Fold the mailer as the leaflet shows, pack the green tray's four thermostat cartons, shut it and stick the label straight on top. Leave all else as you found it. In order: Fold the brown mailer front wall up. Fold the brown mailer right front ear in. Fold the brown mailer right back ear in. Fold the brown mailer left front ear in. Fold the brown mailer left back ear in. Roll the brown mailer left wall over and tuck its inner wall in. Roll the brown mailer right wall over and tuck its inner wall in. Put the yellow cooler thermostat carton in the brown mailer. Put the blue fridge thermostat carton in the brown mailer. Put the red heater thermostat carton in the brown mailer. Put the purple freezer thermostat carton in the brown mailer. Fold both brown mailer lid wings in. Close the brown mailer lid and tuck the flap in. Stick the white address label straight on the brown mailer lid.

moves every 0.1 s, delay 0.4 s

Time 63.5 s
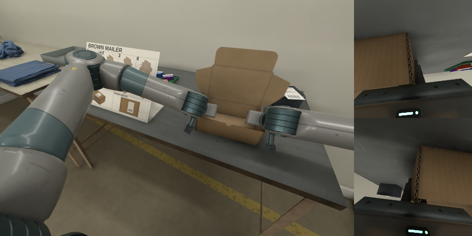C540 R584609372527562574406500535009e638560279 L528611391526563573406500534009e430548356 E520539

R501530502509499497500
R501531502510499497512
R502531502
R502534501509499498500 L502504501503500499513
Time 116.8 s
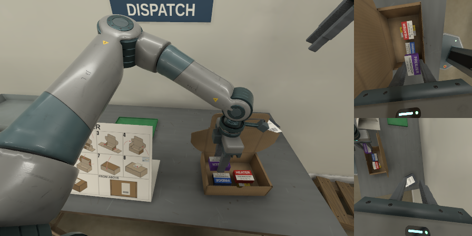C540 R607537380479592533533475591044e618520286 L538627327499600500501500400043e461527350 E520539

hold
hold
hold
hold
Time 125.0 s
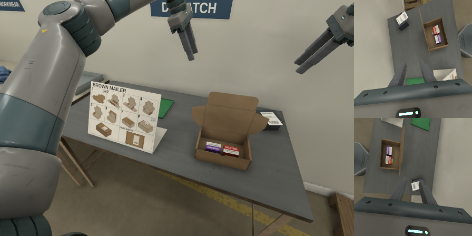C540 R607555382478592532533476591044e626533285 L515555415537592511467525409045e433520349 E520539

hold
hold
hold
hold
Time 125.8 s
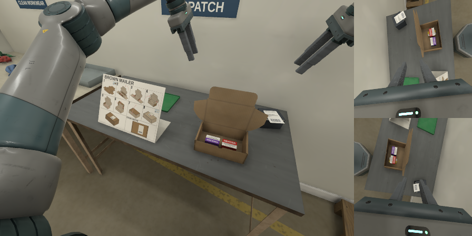C540 R607556382478592532533476591044e627533284 L515556415537592511467524409045e433520348 E520539

hold
hold
hold
hold
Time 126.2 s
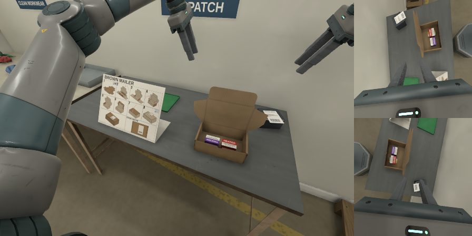C540 R607555382478592532533476591044e626533284 L515555415537592511467525409045e433520348 E520539

R500501498 L500501498
R499505499e496506504 L500505499e506508501
R499512499e496513504 L499512499e506515501
R499519499e496521504 L499519499e506522501
R500526499e497527503 L499526499e504528501
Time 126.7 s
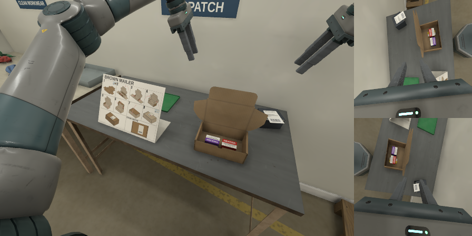C540 R607556382478592532533476591044e626533284 L515555415537592511467524409045e433520348 E520539

R500532498e499532502 L500532498e503532502
R500533498e499533502 L500533498e503534502
R499532498e499532503 L500532498e503533502
R499528498e497529503 L499528498e504530502
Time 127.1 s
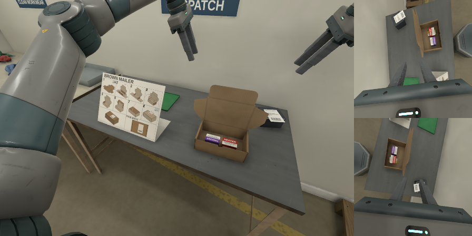C540 R607556382478592532533476591044e626533284 L515556415537592511467524409045e433520348 E520539

R499527498e497528503 L499527498e505529501
R499527498e496528504 L499527498e506530501
R499527499e496529504 L500527499e506531501
R499527499e496529504 L500528499e506531502
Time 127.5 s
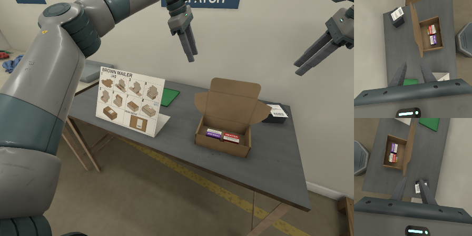C540 R607557382478592532533476591044e627534284 L515557415537592511467524409045e432521349 E520539

R499527499e497529504 L500528499e505530501
R500527499e497529503 L499527498e505530501
R500528498e497529503 L499527498e505530501
R500528498e497529503 L499527498e505531501
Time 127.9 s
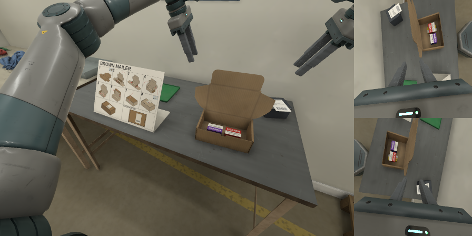C540 R607557382478592532533476591044e627534284 L515557415537592511467524409045e432521349 E520539

R499528498e497530503 L500528499e506531501
R499527499e496529504 L500528499e506531501
R499526499e496529504 L500526499e506530501
R500522499e495526504 L499522499e507528500
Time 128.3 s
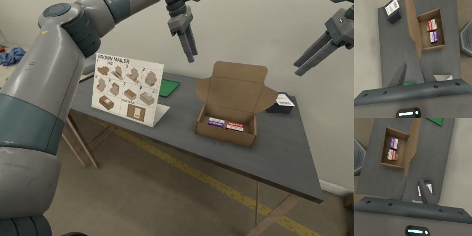C540 R607557382478592532533476591044e627534284 L515557415537592511467524409045e432521349 E520539

R500516499e495520504 L499516499e507522500
Le507514500
R499503498 L500503498
hold
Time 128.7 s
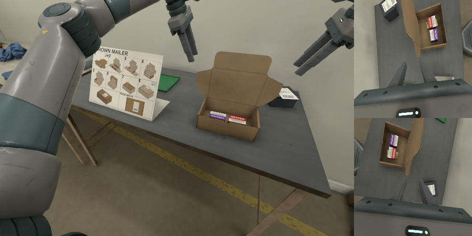C540 R607557382478592532533476591044e627534284 L515557415537592511467524409045e433521349 E520539

hold
hold
hold
hold
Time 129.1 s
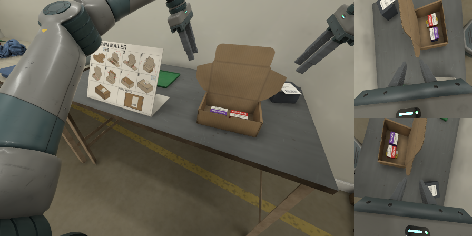C540 R607555382478592532533476591044e626532285 L515555415537592511467524409045e433520348 E520539

R494514496494500502500 L503515494494500502500
R488529494488501504500 L507530489487500505500
R483544497482500506500 L511545488482500507500
R483549501481500507500 L514550490481500508500
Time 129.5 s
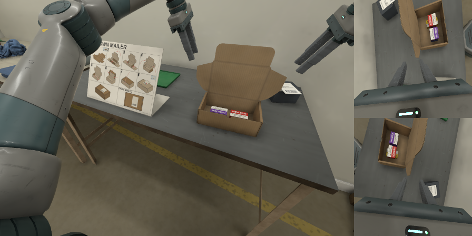C540 R607555382478592532533476591044e626533285 L515555415537592511467524409045e433520348 E520539

R486542502485500505500 L512542492486500506500
R489531501 L509531493492500503500
R493516499 L505516495
hold
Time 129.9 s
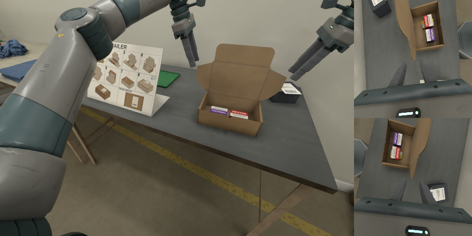C540 R604564381474595520534489593044e623535288 L517564413532595499466510406045e440523350 E520539

hold
R499500499500500500460 L500500499500500500460
R499500499500500500460 L500500499500500500460
R499499499500500500471 L499500498500500500460
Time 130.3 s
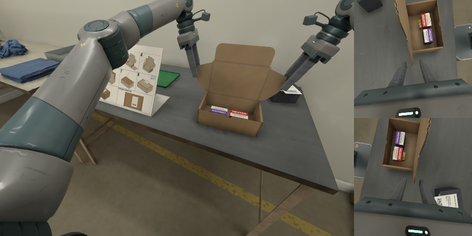C540 R600575382471595510534500594044e617539294 L520575411529595489466500406045e449529352 E520539

R499499498 L499499498500500500485
hold
hold
hold
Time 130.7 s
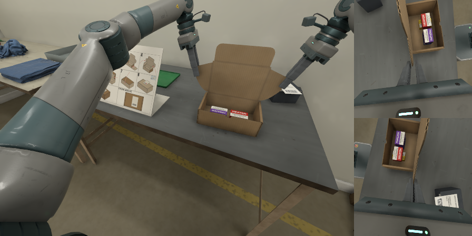C540 R600575382471595510534500594002e617539294 L520575411529595489466500406002e449530352 E520539

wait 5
L498499498
hold
hold
L499499498
hold
hold
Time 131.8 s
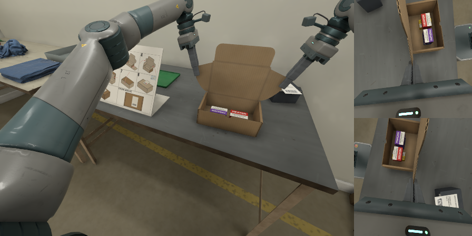C540 R600575382471595510535500594002e617539294 L520575411529595489466500406002e449530352 E520539

R498499495500508500500 L498499495500493500500
R496499490500516500500 L497499490500484500500
R492499485500528500500 L496499484500473500500
R489499482500536500500 L497499479500464500500
R485499481500542501500 L499499475500458500500
R482499482500545501500 L501499474499455499500e467481491
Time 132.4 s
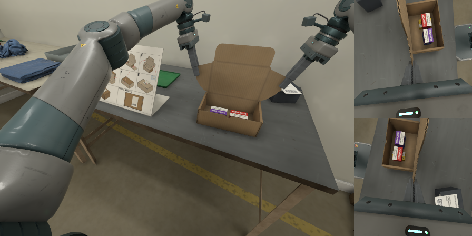C540 R600575382471595511536500593002e617539294 L520575411529595490467500406002e448530352 E520539

R480499484499546501500 L505499474499454500500e480476489
R478499486499546501500 L508499474499454499500e492475490
R476500488501547501500 L511500474501453499500
R474501490503547500500 L513501475503454497500
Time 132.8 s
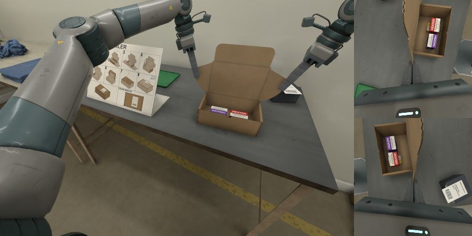C540 R598575377477595521566499575002e628543285 L519575406531595501502501400002e434527351 E520539

R473503491507546500500 L514503475506454496500
R473505492510544500500 L515504477508456494500
R475508492514539499500 L514508478511461491500
R479511491518532499500 L511511479515468489500
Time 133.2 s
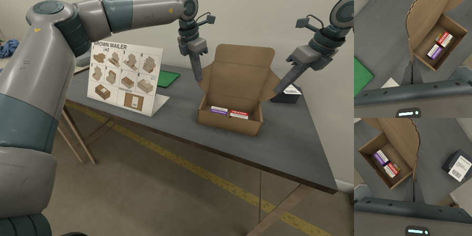C540 R591575373490595530594499533002e633542281 L521575398527595516551501414002e428519347 E520539

R483516489524523496500 L505516481521477487500
R488520487528514494500 L501520481525486486500
R492523486529506491500 L497523483528494487500
R495524487528501490500 L495524486528499489500e504515509
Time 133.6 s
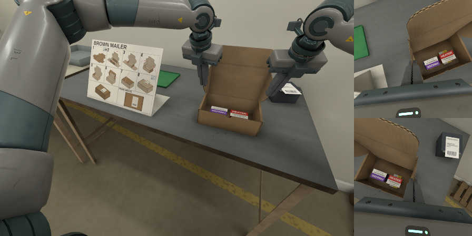C540 R583577370509591540599498483002e631540283 L526577391519591536586502449002e431510344 E520539

R498523489526498488500 L495523489527502491500e506523513
R499521491523496488500 L495521492524504493500e508527514
R500514494515497491500 L497514495516504496500
R500507496 L498507497508502498500
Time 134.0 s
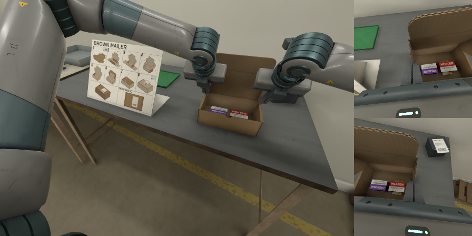C540 R578583367523575562593501464002e634545281 L527583386522575563595500468002e431507342 E520539

hold
hold
hold
hold
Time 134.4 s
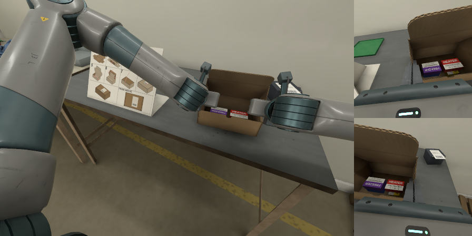C540 R578590364528552581595499468002e637554278 L525590383529552580594502465002e433514346 E520539

R500499499500500500515
hold
hold
R499499499
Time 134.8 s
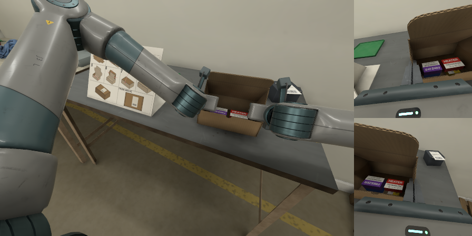C540 R578590364529550582595498468002e637555278 L525590383530550581593502464002e433515347 E520539

R495493490
R489482472
R485469459499498498529e498477499
R485457455496495495500e500464495
R488454462492489490500e502455488
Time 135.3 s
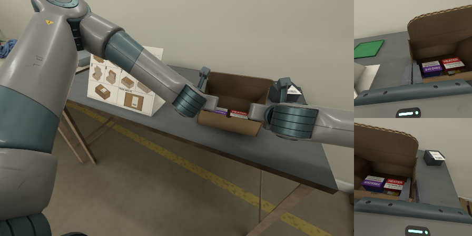C540 R578590364529550582595499468017e638555278 L525590383530550581593502464002e433515347 E520539

R492458470487482484500e506454480
R495463478484477480500e510455473
R498466484482474478500
R500467488481473477500
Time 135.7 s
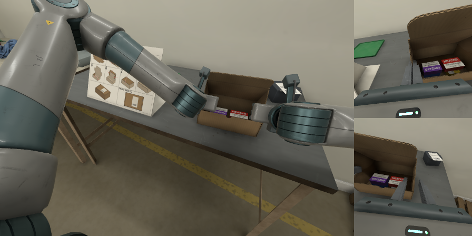C540 R574583354528550582595497470046e637550278 L525590383530550581593502464002e433515347 E520539

R501467491480472477500
R502466495481472477500
R503466499481472477500
R502467503481472476500
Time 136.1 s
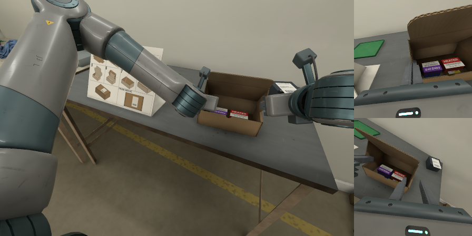C540 R573570346521558579596474493046e640535271 L525590383530550581593502464002e433515347 E520539

R500468506481472476500
R497470511481472476500
R494473515481472476500
R489475522483474478500
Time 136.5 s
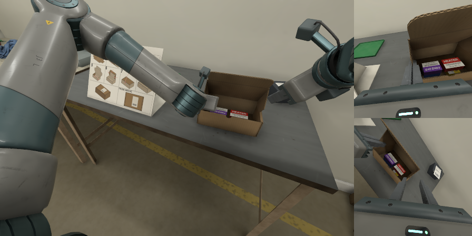C540 R574560344515570570583453529046e641524264 L525590383530550581593502464002e433515347 E520539

R484477530485477481500
R476481542489483486500e454481538
R468486554
R463500559
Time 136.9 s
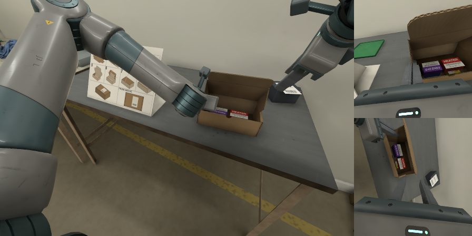C540 R573551347514580559555444562046e635515266 L525590383530550581593502464002e433515347 E520539

R460520556
R466533539501500499503
R475534515
R485528496502500500503
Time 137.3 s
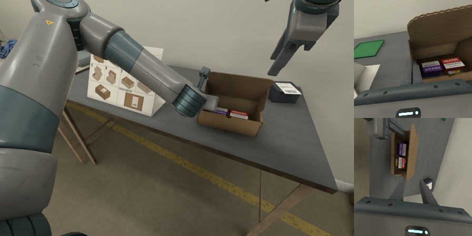C540 R567544359517585549530448580046e621509277 L525590383530550581593502464002e433515347 E520539

R492526487
R496528488
R498532493500500500503
R500536499
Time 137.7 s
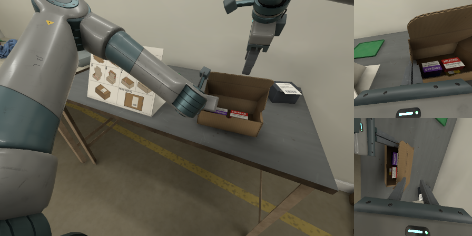C540 R556552374518585549529448580049e609512289 L526590383530550581593502464002e434515346 E520539

R502535503
R503532507
R504525508
R503519507500500500486
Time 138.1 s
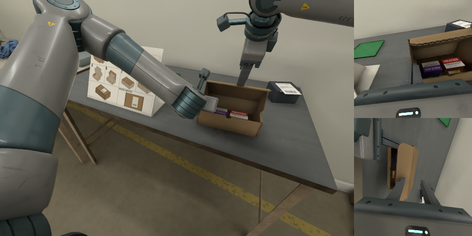C540 R553560370518585550528447580054e611515290 L525591383530549582593502464002e434516347 E520539

R502514504
R502509503
hold
R501504500
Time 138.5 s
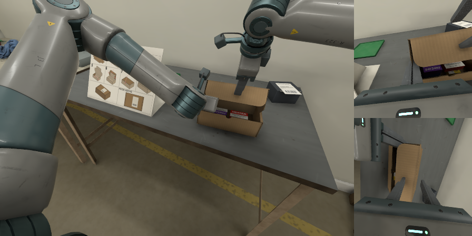C540 R554569372518585550528447580054e612520291 L525591383530549582593502464002e433516347 E520539

hold
hold
hold
hold
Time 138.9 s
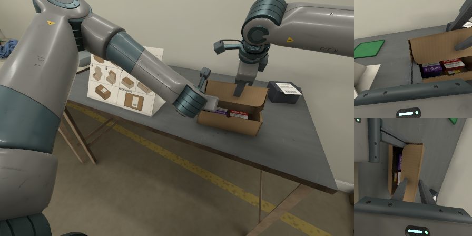C540 R554573373518585550528447580040e612522292 L525590383529550582594502465002e434515347 E520539

hold
L500499498500501499515
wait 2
L501500499
L496492487
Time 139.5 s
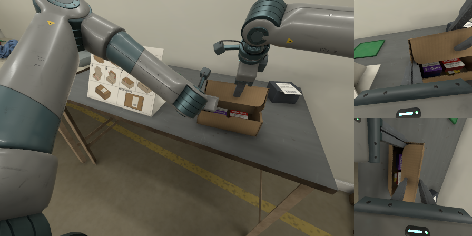C540 R554573373518585550528447580040e612522292 L525590383529550582594502465004e434515347 E520539

L488479465e495480490
L476472459500500500492
L466478472
L470492500497501498500
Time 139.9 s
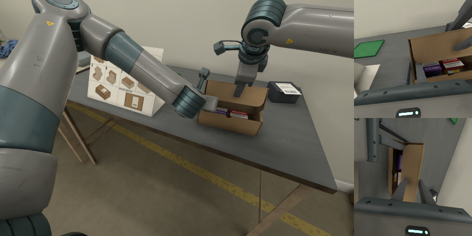C540 R554573373518585550528447580040e612522292 L525590383530550581593502464017e433516347 E520539

L486505526493503493500e451519499
L505511541490505488492e456528503
L516514547488506486500e463532505
L519515541490506487500e476532507
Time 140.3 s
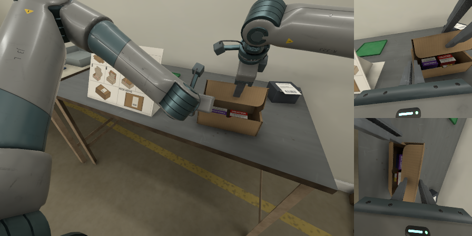C540 R554573373518585550528447580040e612522292 L518583373531550581593501464007e429510344 E520539

L519517527493504491500e493526509
L516519513
L511520504
R501504499 L506516500
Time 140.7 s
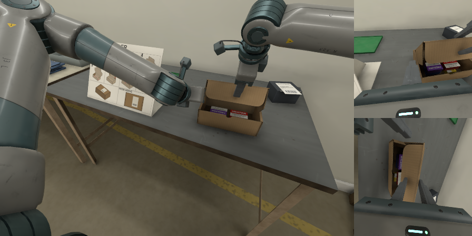C540 R554573373518585550528447580040e612522292 L519587385540554574591486460000e415517344 E520539

R500511497501499500500 L502511499
R499518495
R498525493
R498527492e504511502
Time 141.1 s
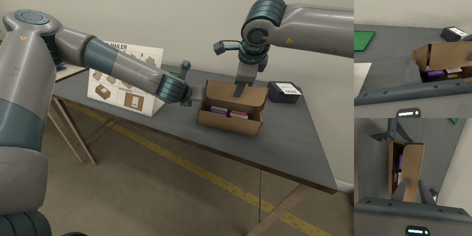C540 R554573373518585550528447580040e612522292 L523593390546554570589479459000e413524346 E520539

R498527492
R499525493
R499524494
R499524491499500501517
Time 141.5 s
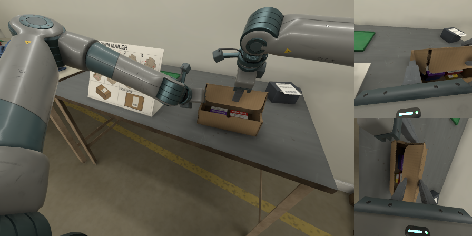C540 R554578371518584551527446580041e614524293 L524593391546553571588479458000e414526348 E520539

R497525487
R496526484500500501519
R495527483
R496527486
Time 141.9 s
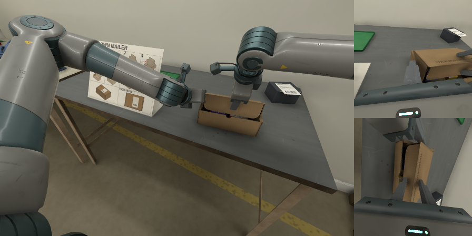C540 R553585369518584551527446580044e615527293 L524594391546553571588479458000e414527348 E520539

R498524491499501500500
R499520495
R500516498
R500513498
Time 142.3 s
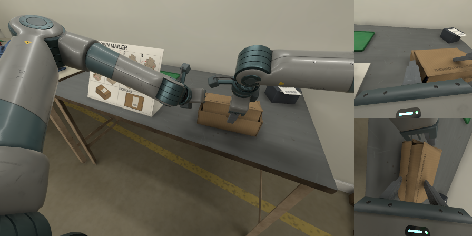C540 R551593364517584551527446580077e616531293 L524594391546553571588479458000e414527348 E520539

R500508499
hold
hold
R500490498 L498497500
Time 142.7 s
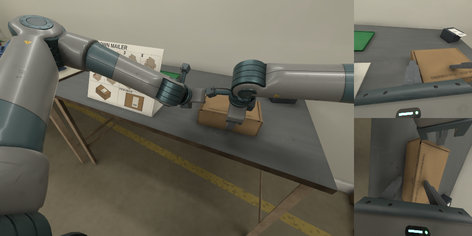C540 R551600363518584551528446580077e616535295 L524594390546553571588479458000e414527348 E520539

R500477496 L496486501498501503500e496484493
R504461494 L496475503498507507500e492470485
R511451492500499500500e508472484 L497468504498513511518e491458479
R532455497503498500500e524479473 L500470502497521516500
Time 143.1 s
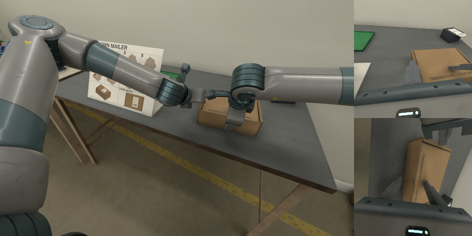C540 R551601363518584551528446579077e616536295 L524594391546553571588479458000e414527348 E520539

R553465504505497500463 L503477501496525520500
R567478513509496499500 L506484502496527520500
R569485518511494499500 L507488502496525519500
R564489521513493498500 L507489503497524517500e516484495
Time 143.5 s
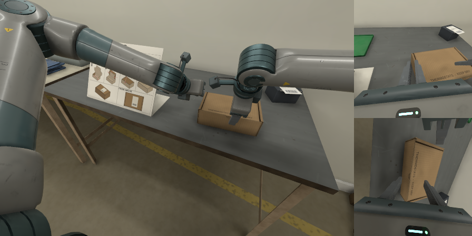C540 R552589361518585550527447580076e617530292 L522587391548558566586485451018e411519343 E520539

R562491524514492498500 L506490502497524517500e511508509
R563492526515492498500 L507492502496525518500e509526519
R568494530517492498500 L507495501496526520500e518528522
R573494533518491498500 L508495501495529521500e531522521
